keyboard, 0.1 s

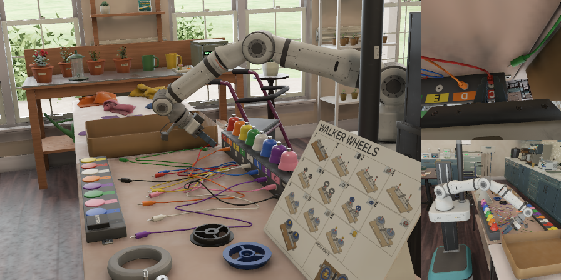R -15 461 1705, 69 70 19, -27 0 96, 11. Base. Camera 1302, -1 26 97, 100 4 0

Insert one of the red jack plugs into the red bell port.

> d5 w1 x11
